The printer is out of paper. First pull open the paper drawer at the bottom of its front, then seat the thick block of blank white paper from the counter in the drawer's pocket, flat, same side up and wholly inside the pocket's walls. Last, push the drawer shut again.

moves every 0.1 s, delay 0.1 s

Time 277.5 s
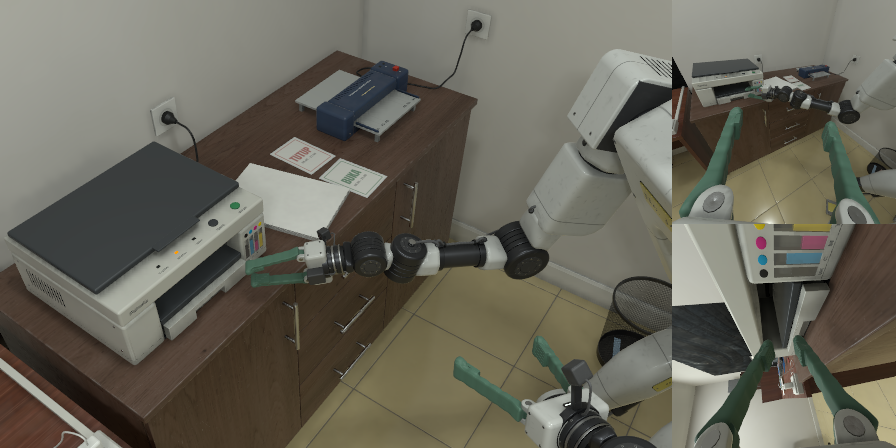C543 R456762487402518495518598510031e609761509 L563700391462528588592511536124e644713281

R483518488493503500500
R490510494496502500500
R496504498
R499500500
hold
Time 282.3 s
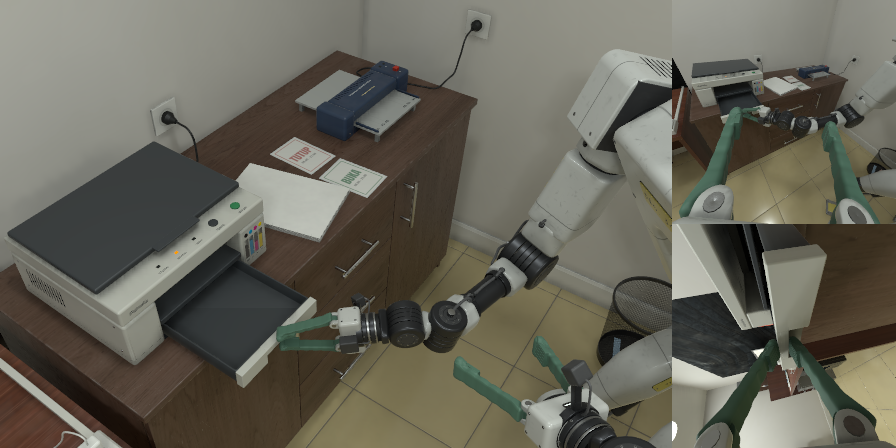C543 R478772452401517498517599501014e612762502 L563700391462528588592511536124e644713281

R542501471
R538501473
R530501479
R520501486e508501496
R510501493e501500501
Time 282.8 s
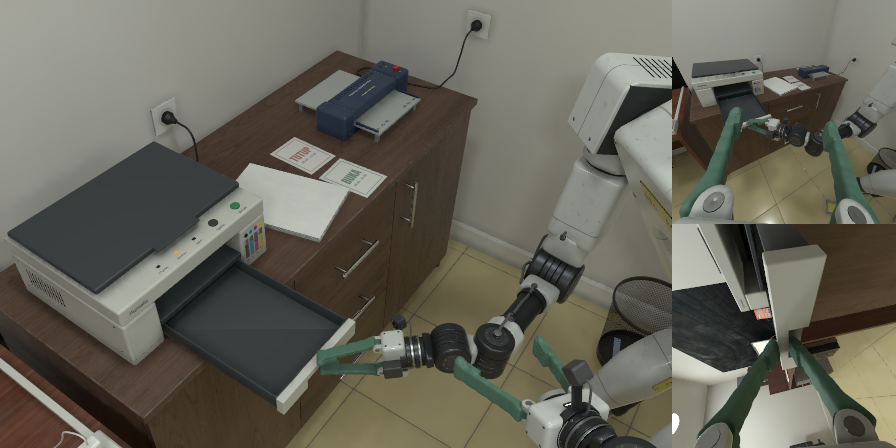C543 R497772438401517498517599501014e625764494 L563700391462528588592511536124e644713281

hold
hold
R500501500500500499520
hold
hold
hold
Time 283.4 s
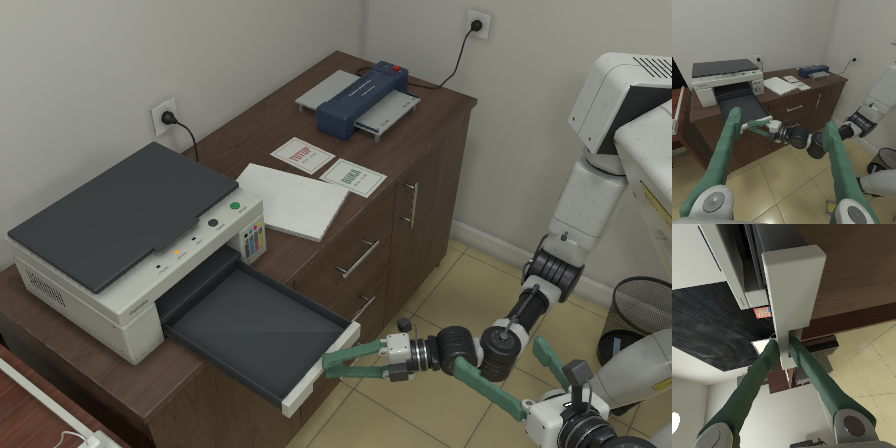C543 R499773437401517498517599501016e625764494 L563700391462528588592511536124e644713281

hold
hold
hold
R506498501e501501506
R517496502e506503511
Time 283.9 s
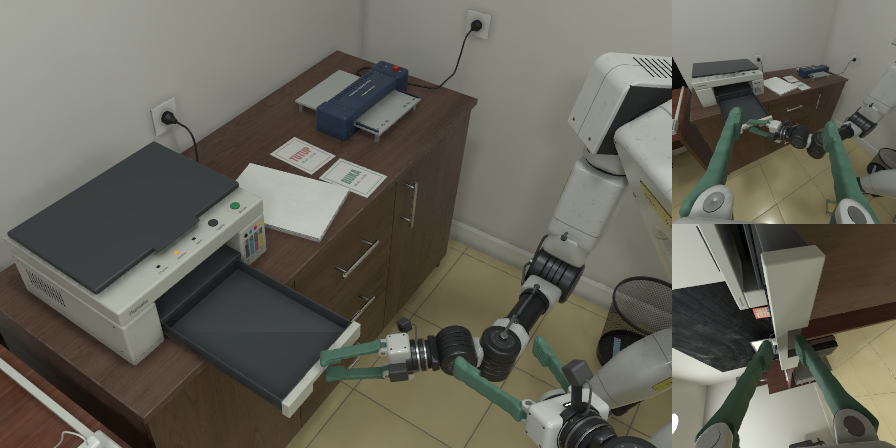C543 R499773437402517498517598501035e625764494 L563700391462528588592511536124e644713281

R524489510500498502500e514505520
R526478522500497504500e519506534
R523473533500496504500
R517474540500495503495
R507481545500494499500
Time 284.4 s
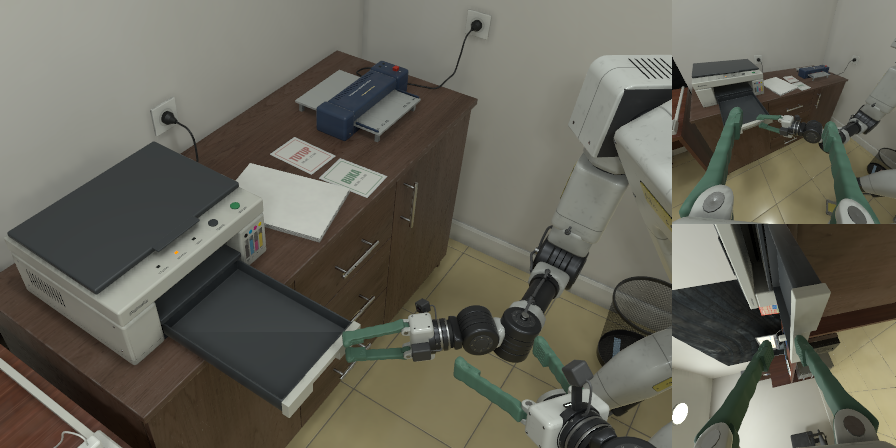C543 R510764446401514494514599501035e632767508 L563700391462528588592511536124e644713281

R497490549501494495492
R490496549502494492500
R487500547503495490500
R487502545503495489497e480470567
R488502543502495490500e479462569
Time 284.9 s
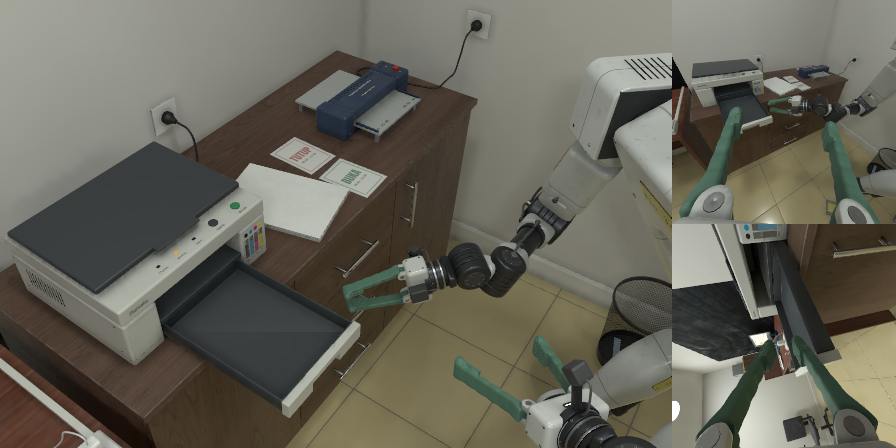C543 R509759472404525484524597506026e631761541 L563700391462528588592511536124e644713281

R488501542502495490496e481457566
R488502540502496490500e482454559
R489502539502496490500e482451551
R489502540502497489497
R488502541502498488500
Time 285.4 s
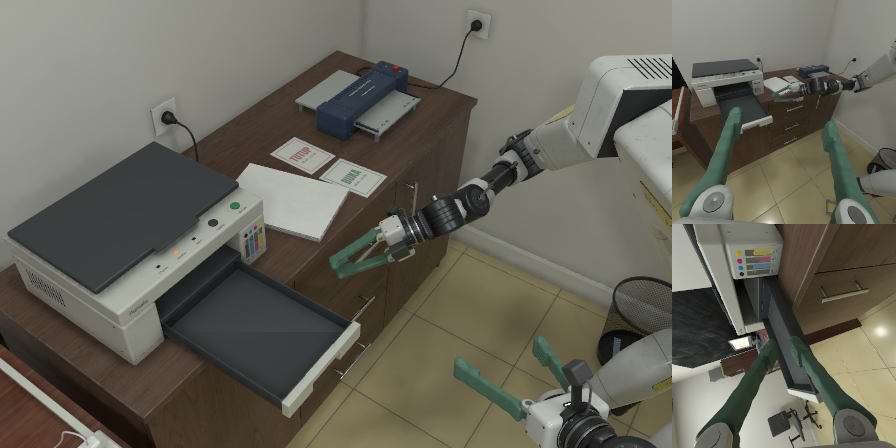C543 R503760494412542478540591512019e621738574 L563700391462528588592511536124e644713281

R488503543502499487496
R487503547502500486500
R487503550502502485497
R487503552502504483500
R487503552503506482500
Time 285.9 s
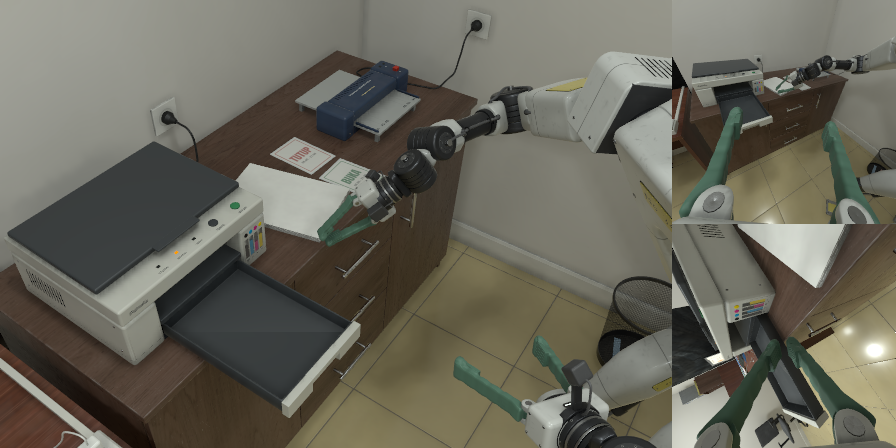C543 R496761519424561480560579515009e612716587 L563700391462528588592511536124e644713281

R486503551503508483500
R487503549503509483500
R488503548503509483500
R487503547503509483491
R485507543503508485500e463482483
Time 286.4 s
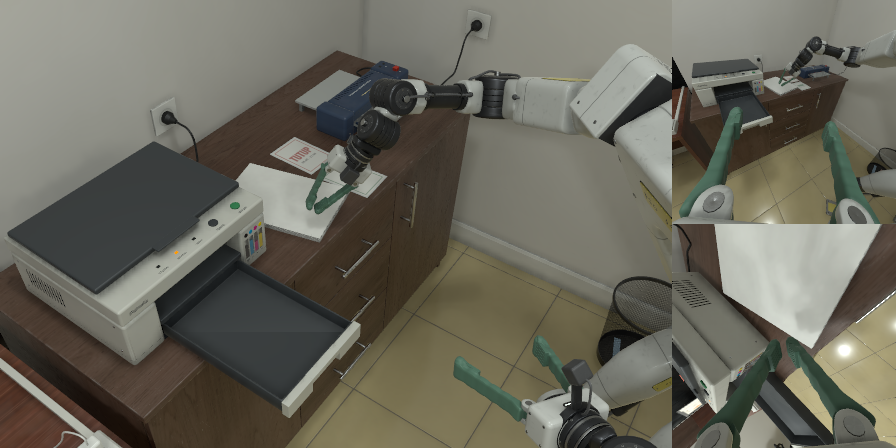C543 R489762547444583492582556507009e598708585 L563700391462528588592511536124e644713281

R482511538503507488500e466479484
R480515534503506491500e470485482
R478518527502503494500
R479518520502502497500
R483516513
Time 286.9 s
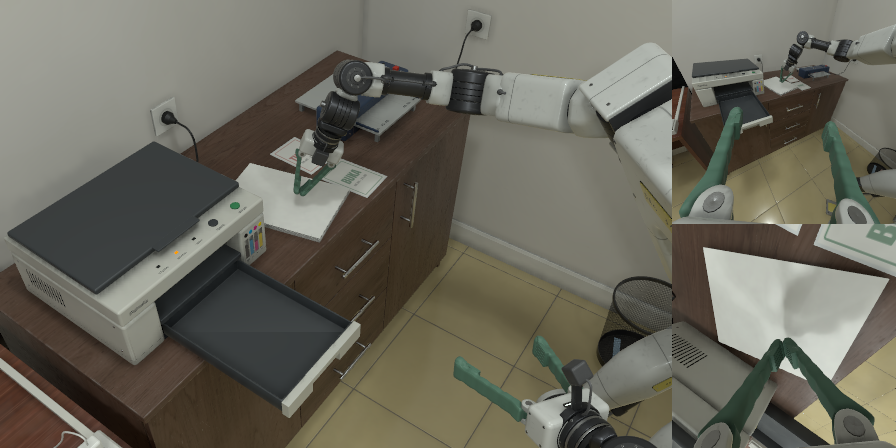C543 R480768568462593499593538498000e580700576 L563700391462528588592511536124e644713281

R490510507
hold
hold
hold
R499501499
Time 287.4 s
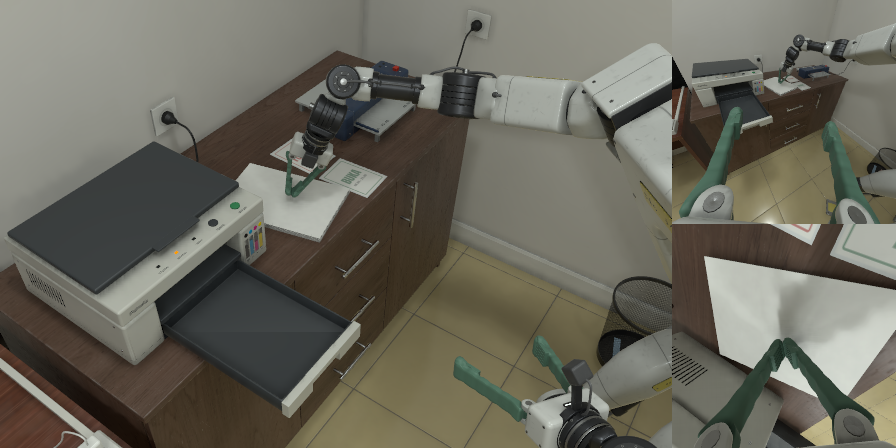C543 R476772572463593501593537497000e576699572 L563700391462528588592511536124e644713281

hold
hold
R499501498
hold
hold
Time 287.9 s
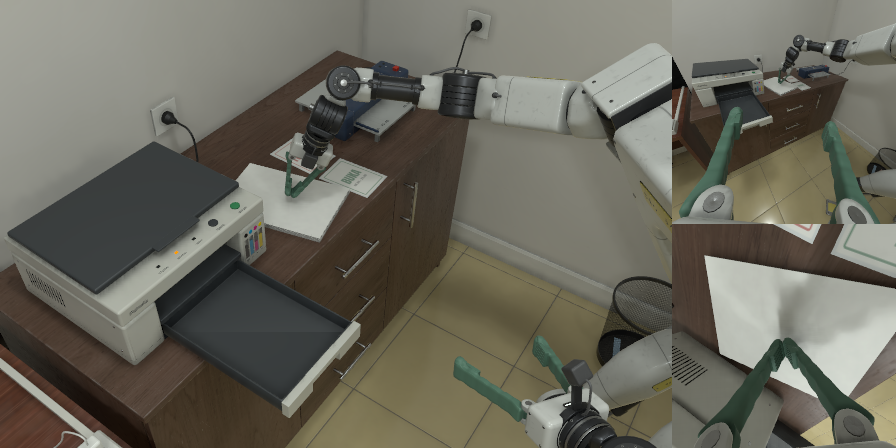C543 R475773571463593501593537497000e576700572 L563700391462528588592511536124e644713281

hold
R500506500
R500512500
R500515499
R499514499
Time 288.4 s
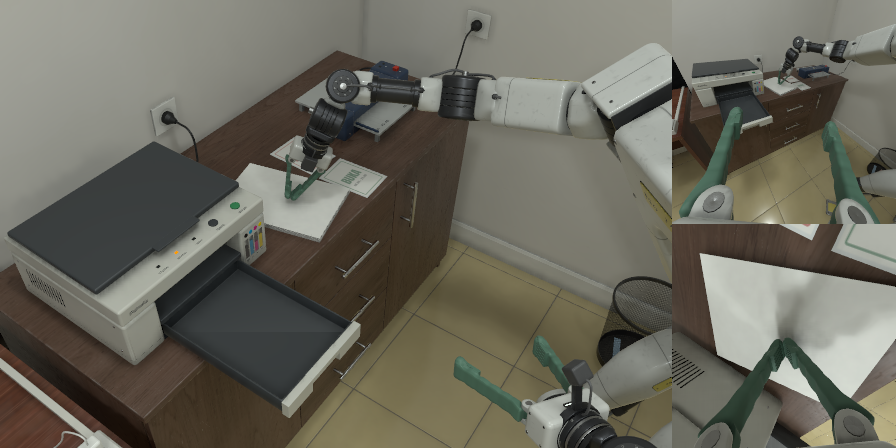C543 R475775571463593501593537497000e576701571 L563700391462528588592511536124e644713281

R499513500
R501515499
R506516495
R514516490
R523517484
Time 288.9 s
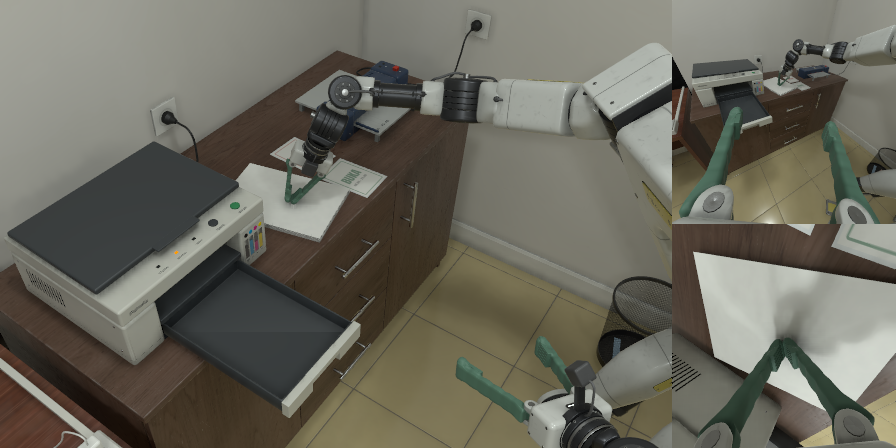C543 R475778571461592502592539497000e578702571 L564700391462528588592512536124e644713281

R527517482
R528516481
R527516482
R527516483
R528516483
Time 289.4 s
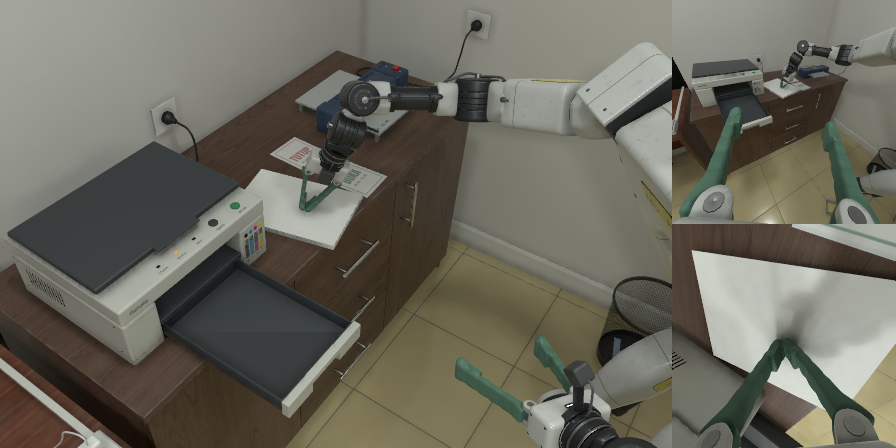C543 R486778563460592502592540497000e587706578 L564700391462528588592511536124e644713281

R529517482
R528517482
R524517485
R520515488499498497500
R515507491499495500500
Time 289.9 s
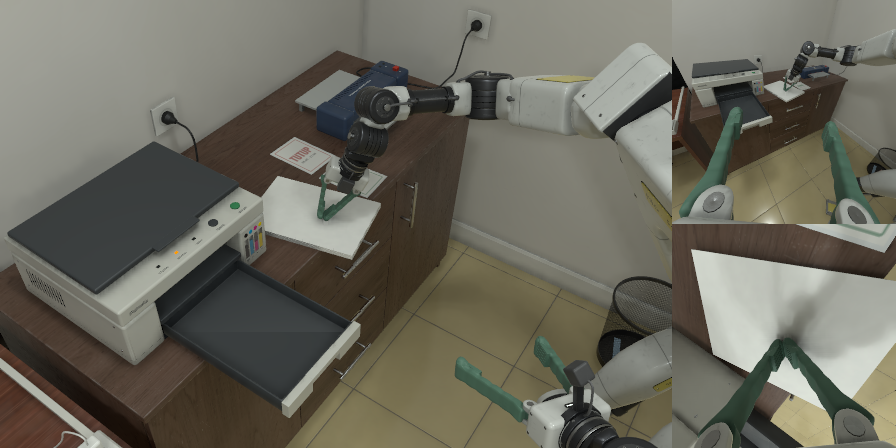C543 R497778555460592502592540497000e593707583 L564700391462528588592512536124e644713281

R511497494500492504500
R510487497500492508500
R511478499499492512510
R516483500498495513509e538465529
R519492502498497513500
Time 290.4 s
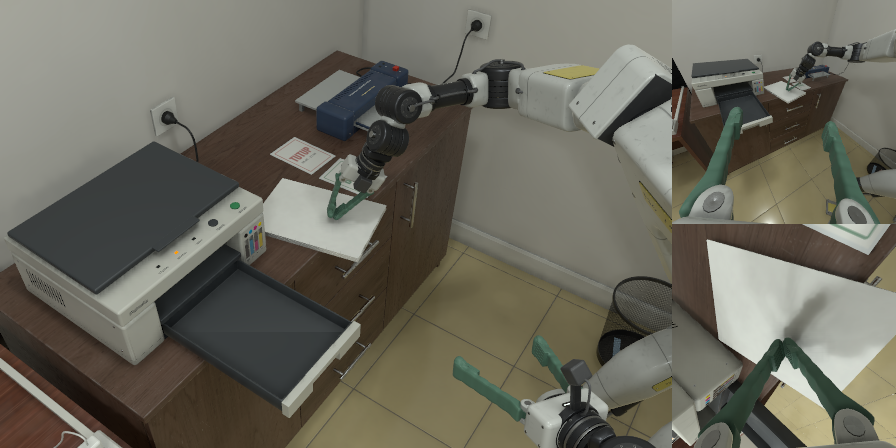C543 R503773552450586497586550507000e605701592 L563700391462528588592511536124e644713281

R519497503498498513511
R519499503497499512500
R519498502497499511500
R518497502498499511506
R518498503498499512500
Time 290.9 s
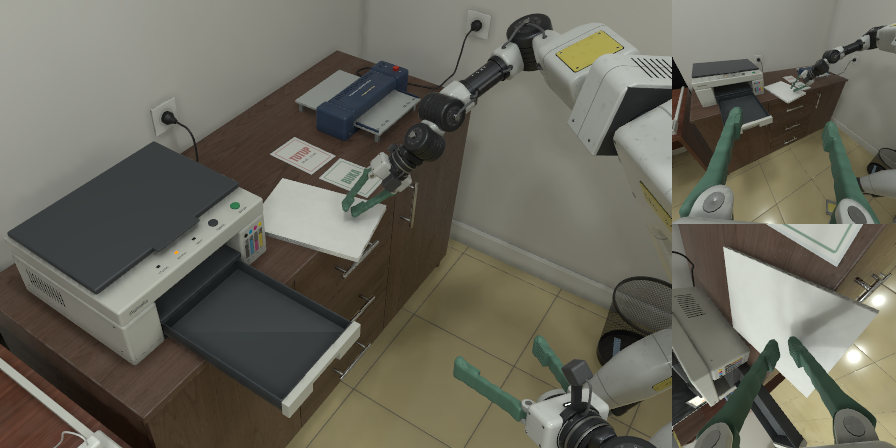C543 R513770553432573493573568507015e620679602 L563700391462528588592511536124e644713281

R518498503498499512500
R518498504498500512507
R519498504498500512500
R520498504498500513500
R522497504498499515506
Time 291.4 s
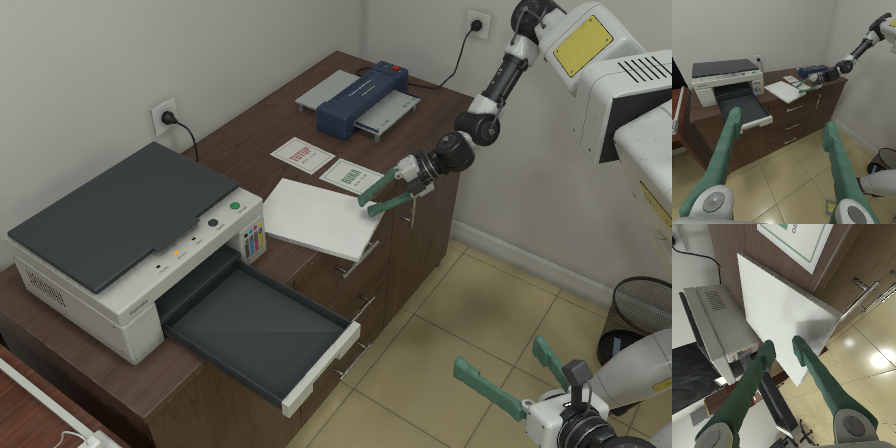C543 R524769555418557490557582506028e622668602 L563700391462528588592511536124e644713281

R524497505498499516500
R526497506498500517506
R527498505498500518500
R527498504498500518500
R522498503499500515500
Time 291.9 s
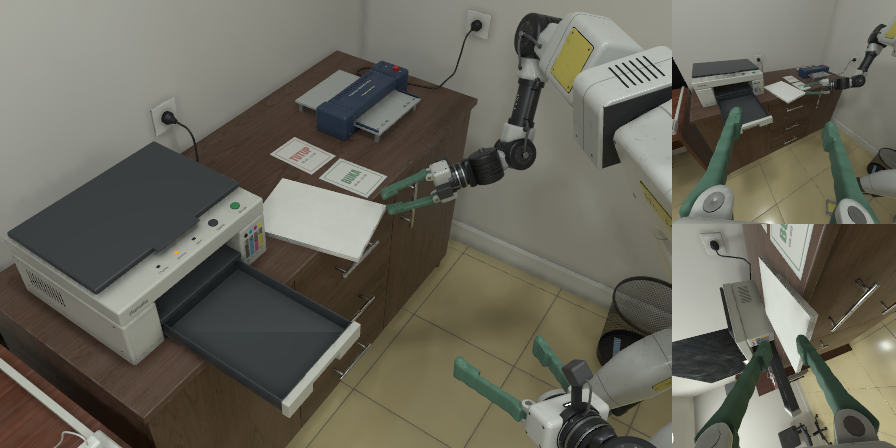C543 R537767557406532487532595504040e626681603 L563700391462528588592511536124e644713281

R516499502499500511500
R509499501499500506500
R503500500499501503503
R500501500500501501500
hold
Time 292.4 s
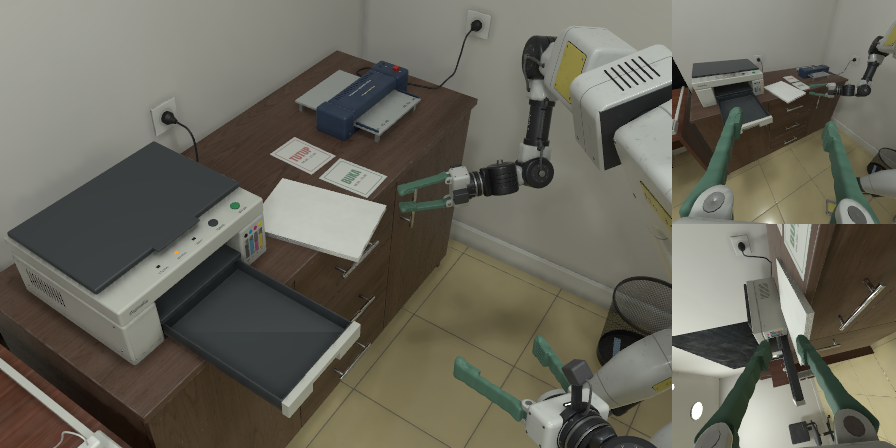C543 R545766558402516487516599502040e632692602 L563700391462528588592511536124e644713281

hold
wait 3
R500499500
hold
R500500501
hold
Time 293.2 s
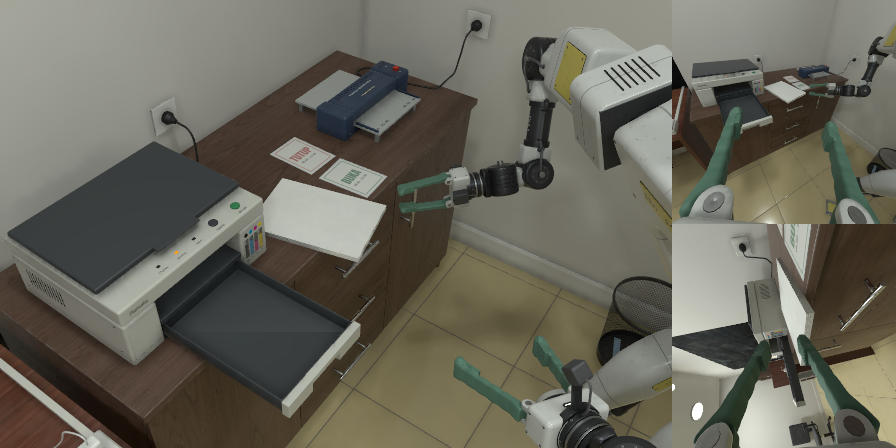C543 R545766558402516488515599502043e632692602 L563700391462528588592511536124e644713281

hold
R499508499499500505500e504521495
R498517499499501511500
R498524498498502515500
R497527498498502516500
R490523497498502515500e518561468
